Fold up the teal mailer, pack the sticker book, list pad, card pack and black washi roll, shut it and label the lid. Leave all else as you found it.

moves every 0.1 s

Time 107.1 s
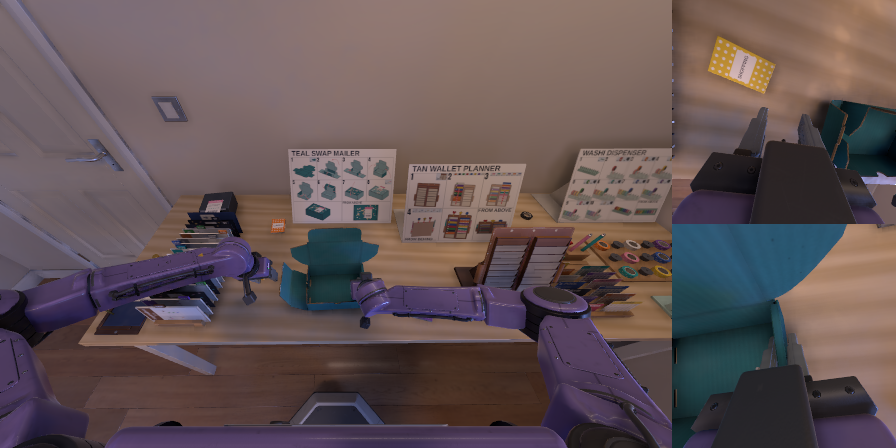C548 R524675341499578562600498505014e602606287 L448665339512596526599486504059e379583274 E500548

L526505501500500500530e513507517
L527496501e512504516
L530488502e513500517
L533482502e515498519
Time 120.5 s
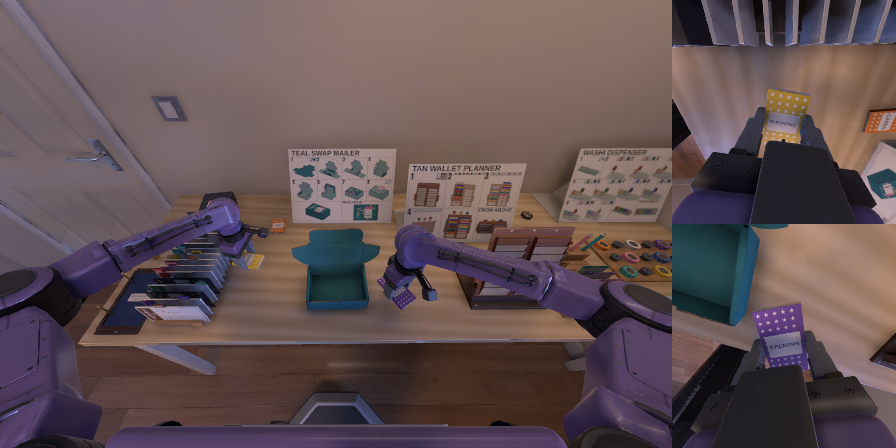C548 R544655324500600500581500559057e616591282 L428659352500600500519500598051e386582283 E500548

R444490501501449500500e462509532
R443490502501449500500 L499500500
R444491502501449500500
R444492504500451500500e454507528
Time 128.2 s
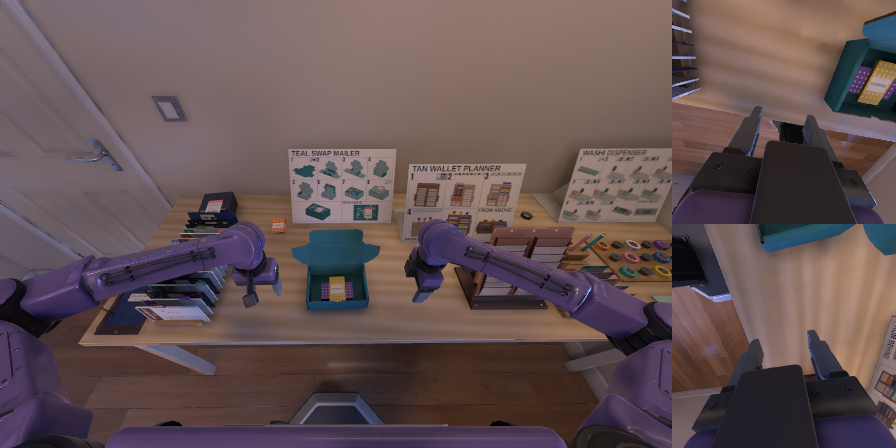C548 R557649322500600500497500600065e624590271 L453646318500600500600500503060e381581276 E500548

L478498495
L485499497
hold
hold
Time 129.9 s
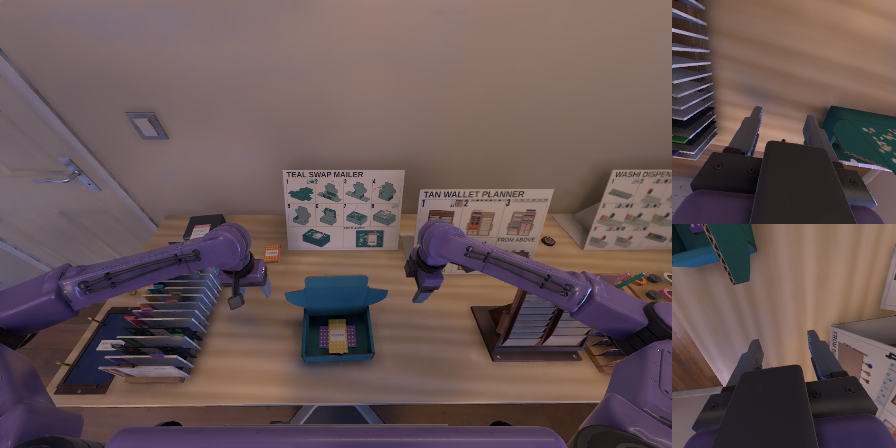C549 R557649321500600499497501600065e624589270 L447646316500600499600500503060e377580270 E500548

hold
hold
hold
hold
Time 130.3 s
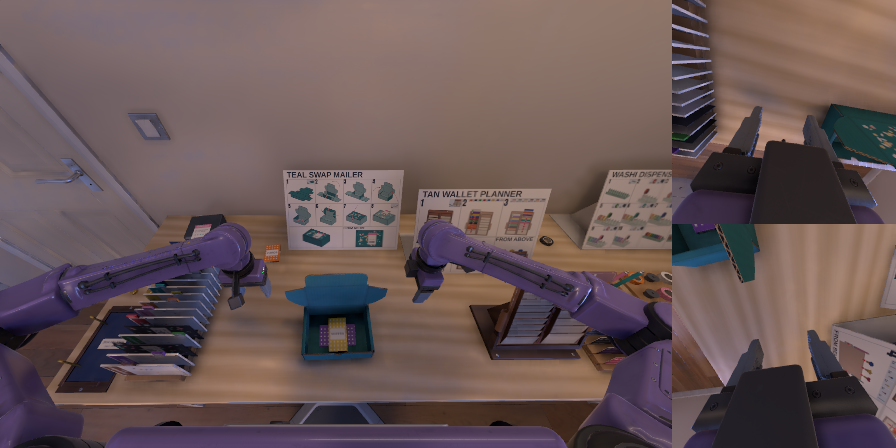C548 R557648322500600500497500600065e624590272 L447646317500600500600500503060e377580272 E500548

hold
hold
hold
L499501508500500500522
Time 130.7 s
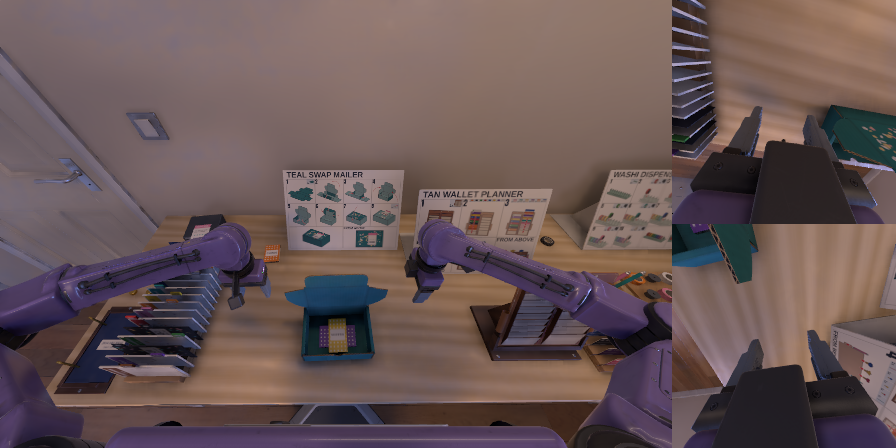C548 R557648322500600500497500600065e624590271 L447646317500600500600500503060e377580272 E500548

L498504520
L496508536
L495510548
L494513561e521508528
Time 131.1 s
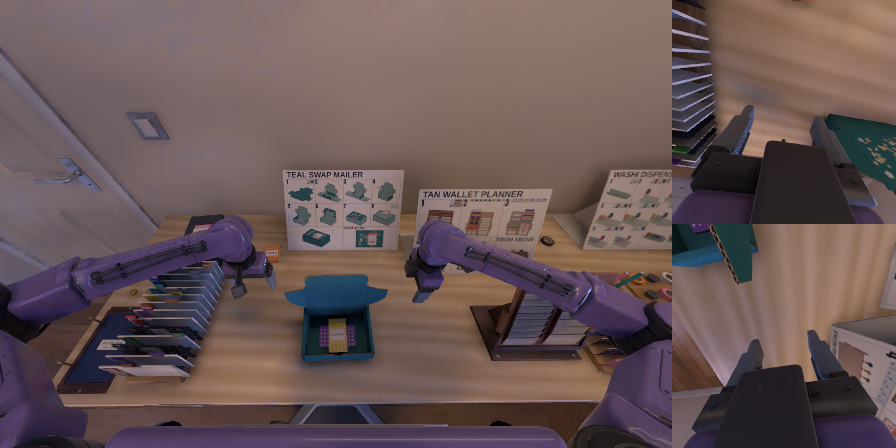C548 R557648322500600500497500600065e624590271 L446648325500600499600500503082e380580275 E500548

L493515572501499500500e527510533
L492517580e533513536
L491517583e539514538
L492516580e542514536
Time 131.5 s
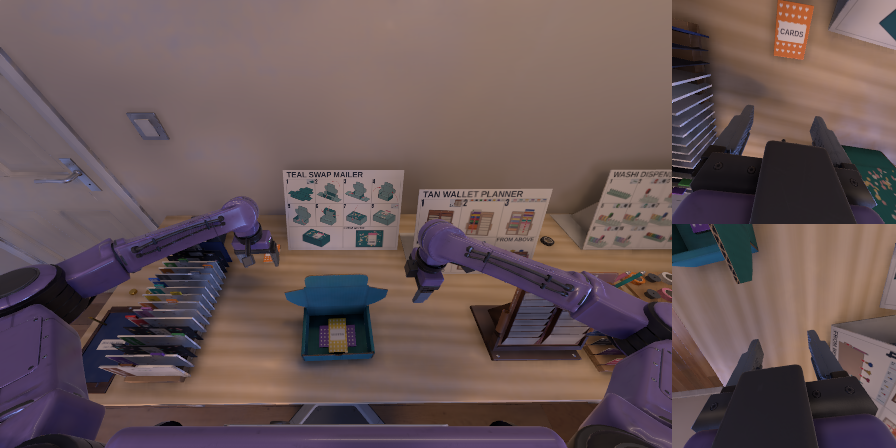C548 R557648322500600500497500600065e624589271 L444652347500600499600500504082e389583286 E500548

L493516572
L494519557
L496523542
L497526526
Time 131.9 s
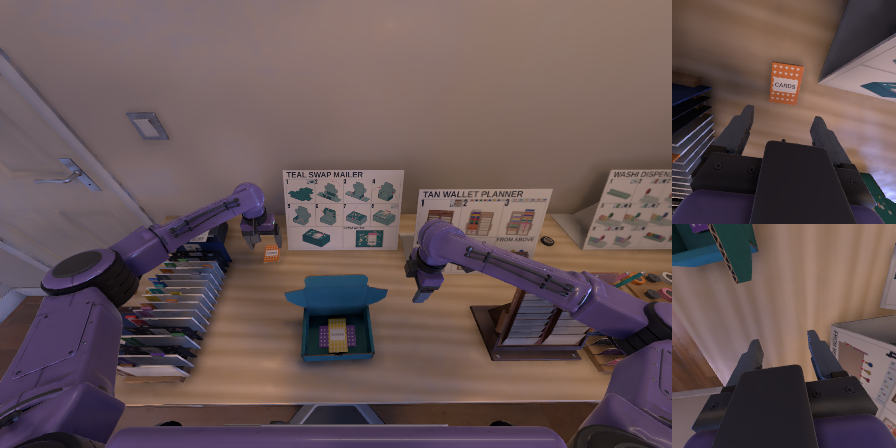C548 R557649322500600500497500600065e624590271 L442658367500600499600500504082e402587295 E500548

L498526514
L499524506
L499520501
L500513500
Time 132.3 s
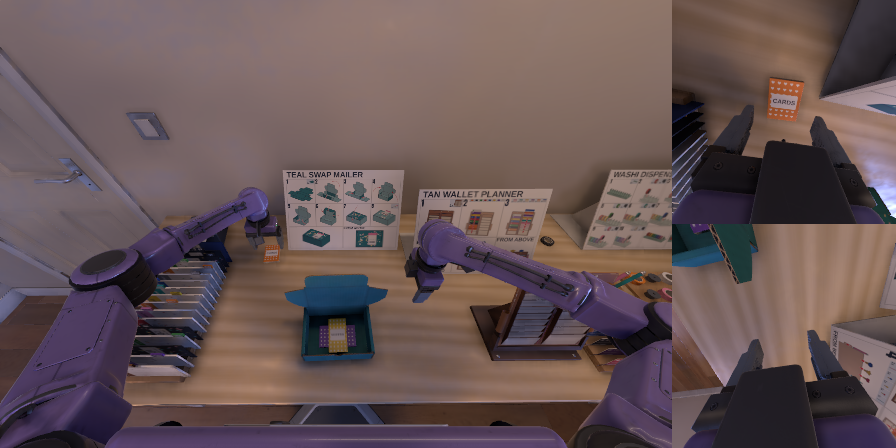C548 R557648322500600500497500600065e624590271 L441665370500600500600500504082e406590297 E500548

hold
L500503500
hold
hold
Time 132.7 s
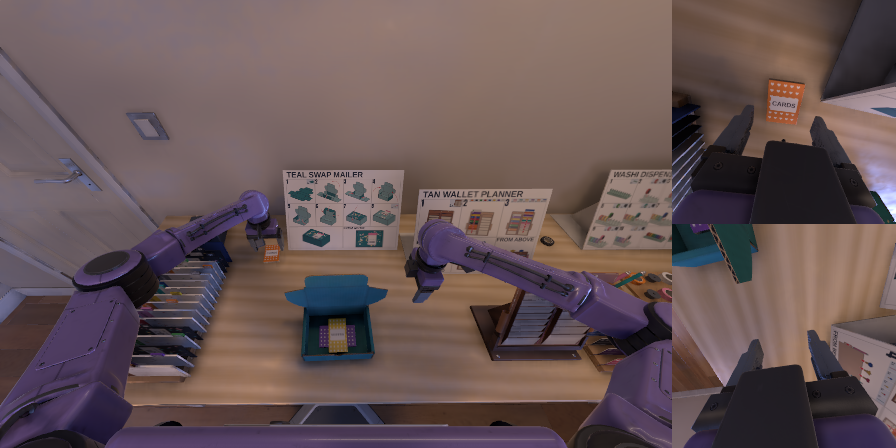C548 R557648322500600500497500600065e624590271 L441667370500600500600500504082e406591297 E500548

hold
L499506502500498500500e504507501
L499513504500496500500
L499519505500495500500
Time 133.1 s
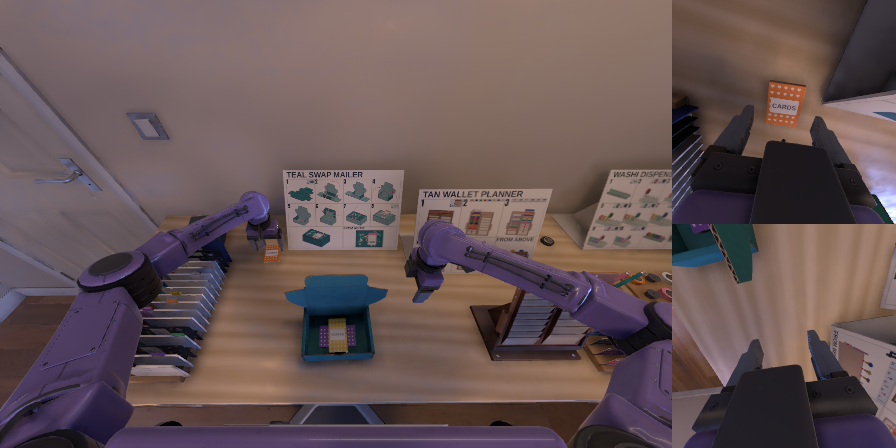C548 R557648322500600500497500600065e624590271 L441669371500600500600500506082e407592297 E500548

L499520505
L499519503501497500500
L499516502
L500513501
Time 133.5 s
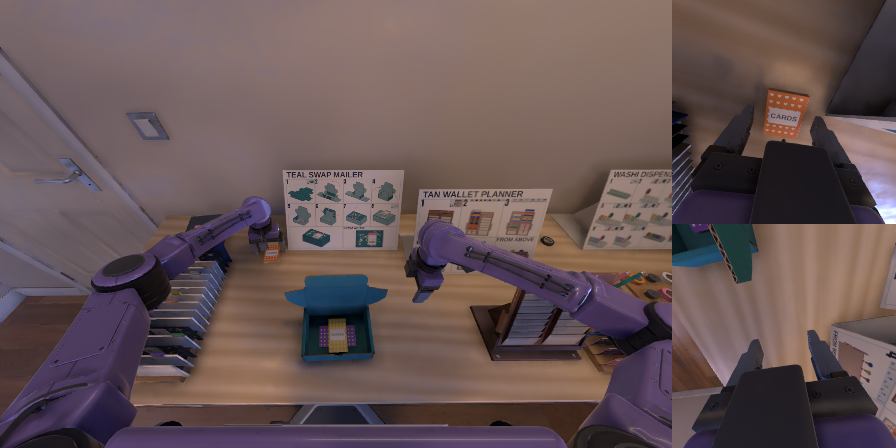C548 R557648322500600500497500600065e624590271 L441675372500600500600500509082e410595298 E500548

L500511500
L500509500
L500507500
L500505500
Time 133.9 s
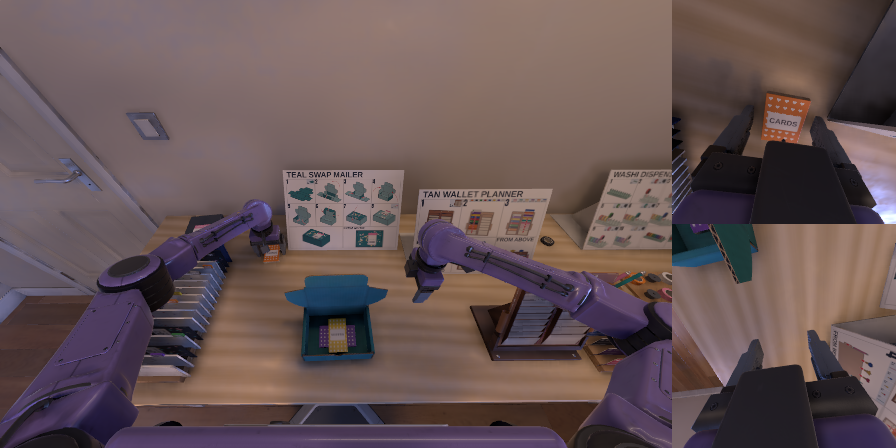C548 R557648322500600500497500600065e624590271 L441678372500600501600500509082e411596298 E500548

hold
hold
hold
L500500500500500500469
hold
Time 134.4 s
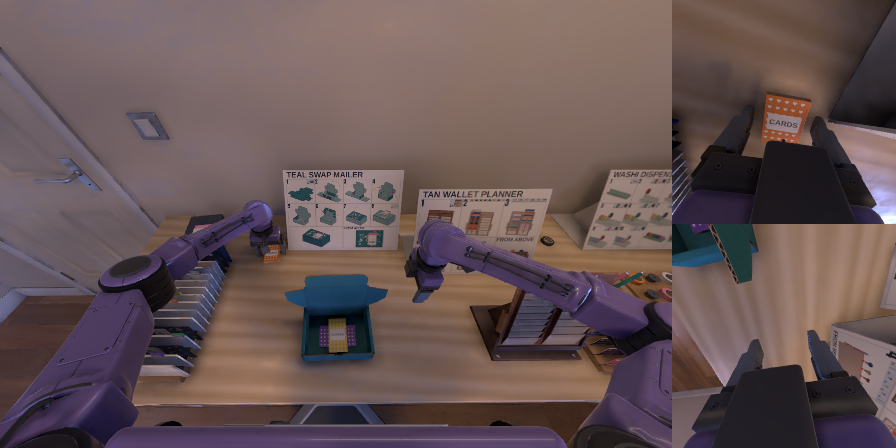C548 R557648322500600500497500600065e624590271 L441678372500600501600500509070e411596298 E500548

hold
L500499500500500500493
L500498500
L500493500
L500486500500500500504
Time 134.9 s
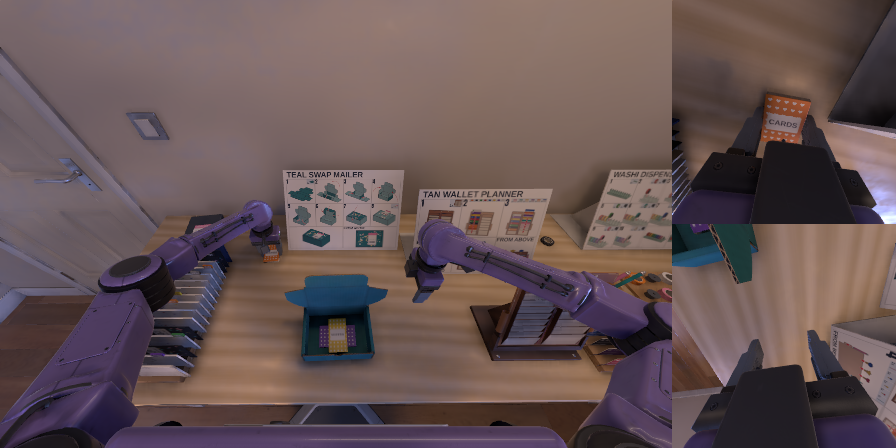C548 R557648322500600500497500600065e624590271 L441678372500600501600500509055e411596298 E500548

L500475499e491492499
L499467499
L500462499
L500462500
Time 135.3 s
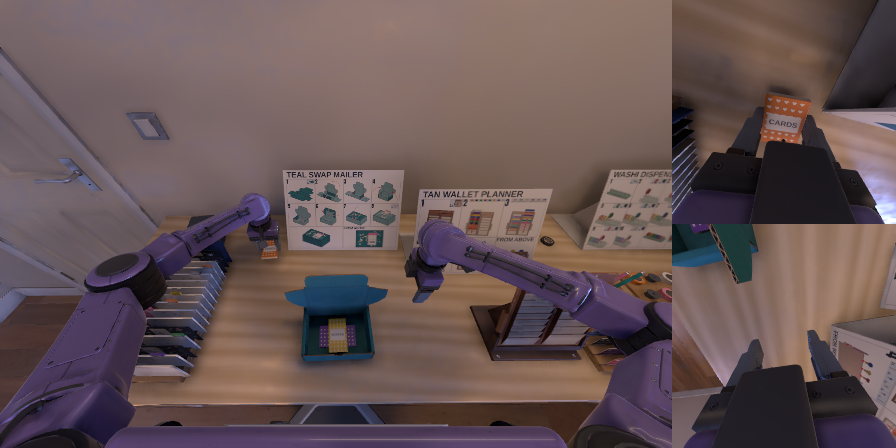C548 R557648322500600500497500600065e624590271 L441669372500600501600500509055e408593297 E500548

L500467500
L500472500
L500482500
hold
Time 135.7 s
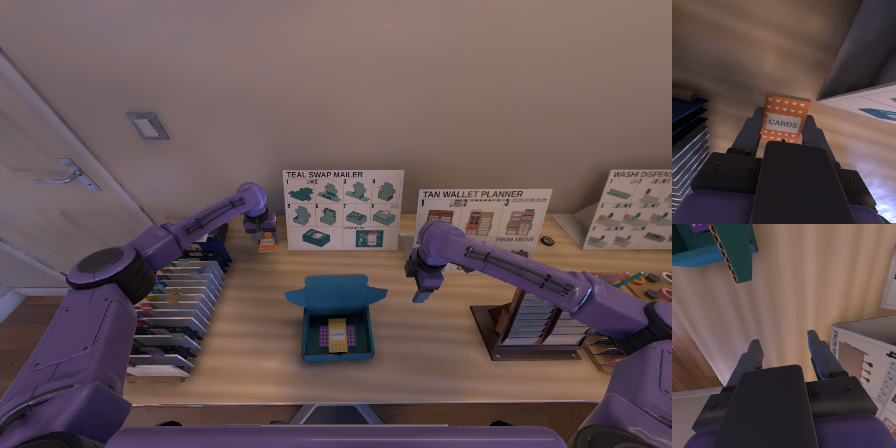C548 R557648322500600500497500600065e624590271 L441660372500600501600500509055e406588297 E500548

L500496500
hold
hold
hold
R500493496 L500492493
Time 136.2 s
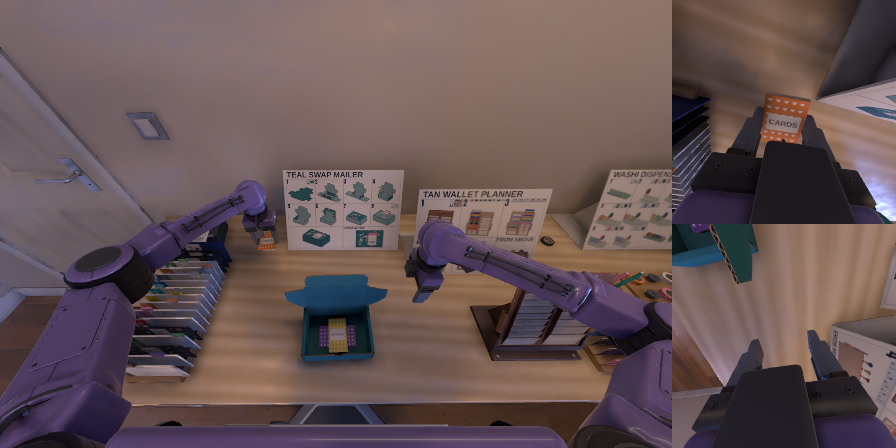C548 R557648322500600500497500600065e624590271 L441659372500600500600500509055e406588297 E500548

R500486493 L500485485e485495493
R500479489 L500477472500501500500e473491485
R499476487 L500474458e464489477
R499477488 L502478442499502499500e458488470
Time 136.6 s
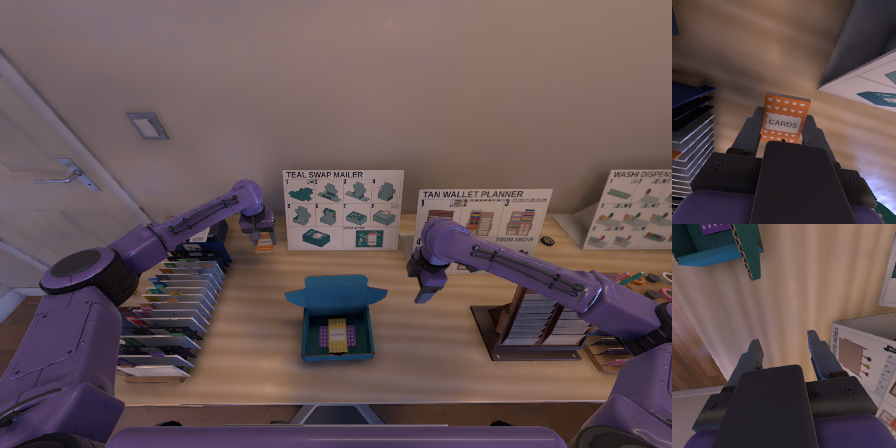C548 R557644319500600500497500600065e625587270 L441654366500600501600500509055e399585294 E500548

R499480490 L503485427499502500500e454489462
L504491417e455491458
R500493496 L504495411499502500500e458493455
R500497498 L504496409e462493454
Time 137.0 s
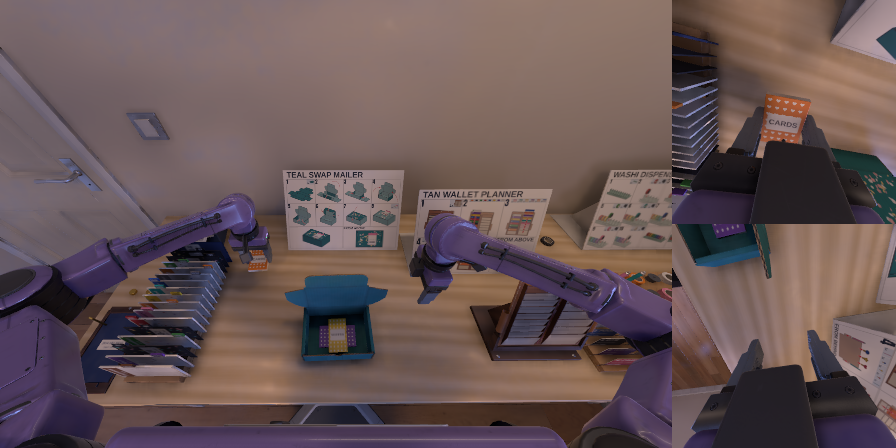C548 R557639317500600500497500600065e626585269 L442650344500600502600500507055e385582282 E500548

L505497408498502500500e467495454
L508497409498502500500
L514497411498503500500
L528498418
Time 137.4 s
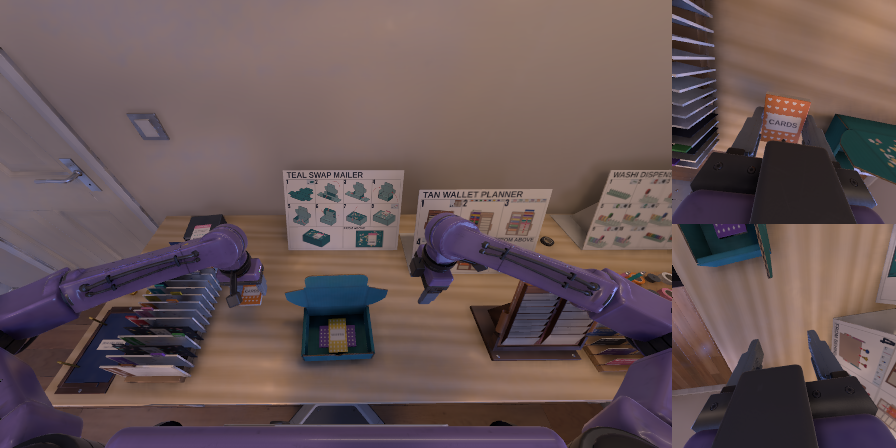C548 R557639317500600500497500600065e626585269 L444649317500600501600500505055e376581269 E500548

L544498427
L561500441e519509533
L573500455
L582502467
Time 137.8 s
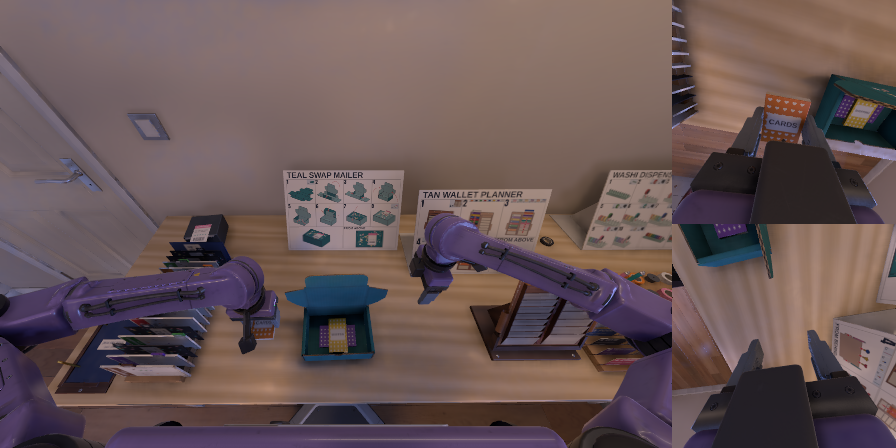C548 R557639317500600500497500600065e626585270 L459649297499600500600501504055e380582275 E500548

L585503477e571510573
L587505488500500499500e580511567
L586508500e583512556
L579516513e576517541
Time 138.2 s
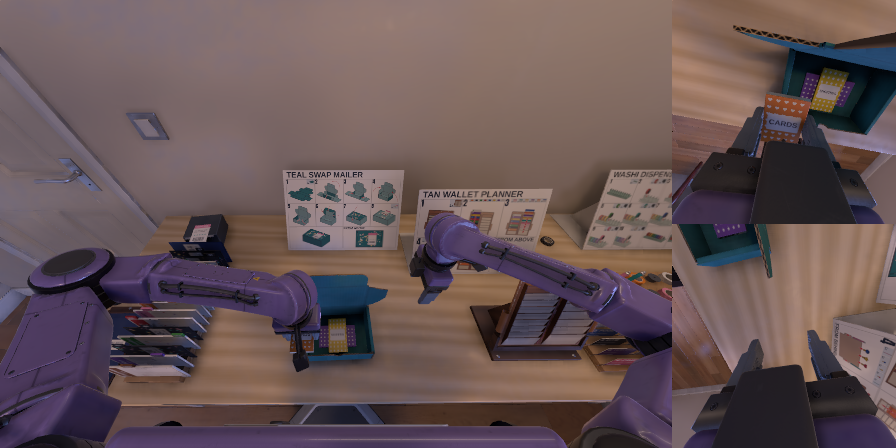C548 R557639317500600500497500600065e626585269 L484650292499600500600501503055e402585296 E500548

L567525522
L547533522
L529538518
L514538510e513526498
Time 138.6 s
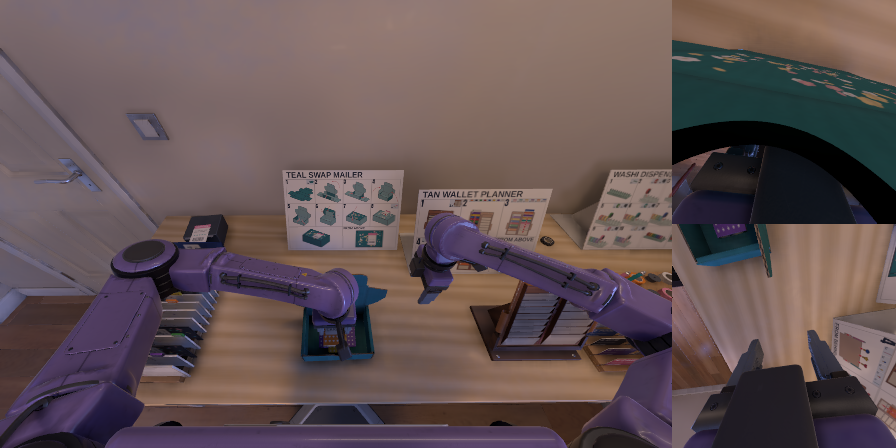C548 R557639317500600500497500600065e626585269 L501659298499600500600501504055e419591302 E500548

L505534506
L501529502
L500523501
L500518500
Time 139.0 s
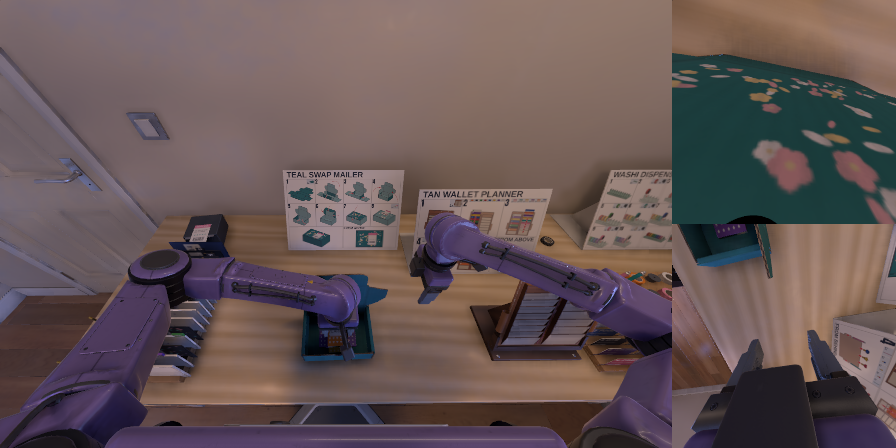C548 R557638317500600500497500600065e626585269 L503668299500600500600500504055e421597301 E500548

L500514501
L500511500
R500500500 L500509500
hold
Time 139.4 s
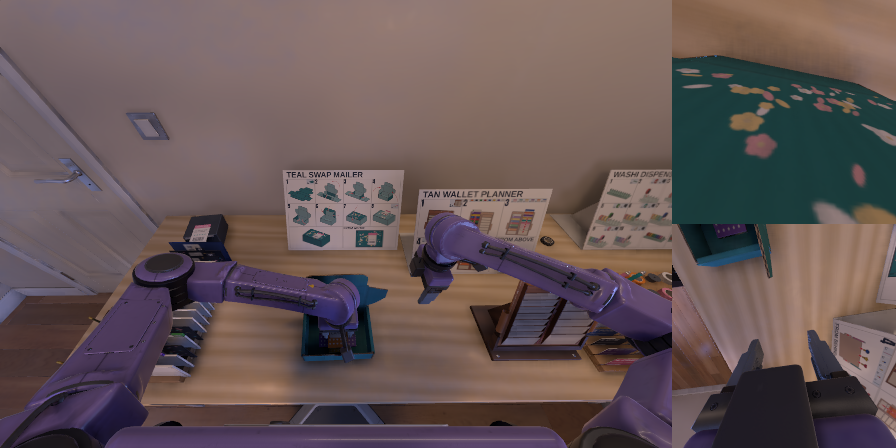C548 R557638317500600500497500600065e626585269 L503672299500600500600500504055e421598301 E500548

L500503500500500500510
L500501500500500500508
L500499500
L499493500e498499500
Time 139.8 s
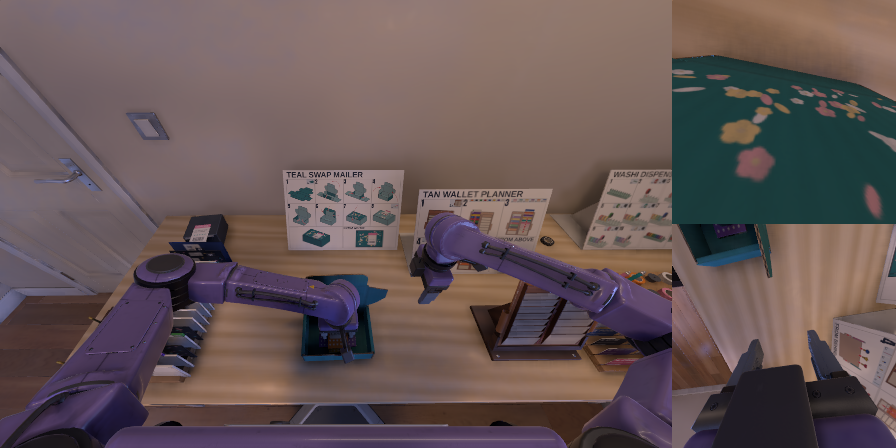C548 R557639317500600500497500600065e626585269 L503673299500600500600500504063e421599301 E500548

L499485500e497494501
L499473501e497487503
L499462499e496479505
L495454495e493474505
